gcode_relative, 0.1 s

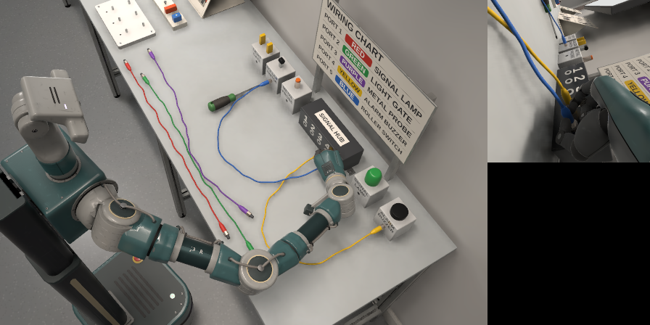R 679 -328 31, 64 18 -75, 18 91 37, 3, tips 21 34 106, 19 58 108, 7 45 63, -10 43 56, -22 42 51. Base. Camera -45 -691 1300, 36 37 -86, 72 -70 0

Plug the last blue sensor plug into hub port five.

G91 G1 X0.5 Y0.2 Z-0.5 A0.0 B0.0 C0.0 S0.2
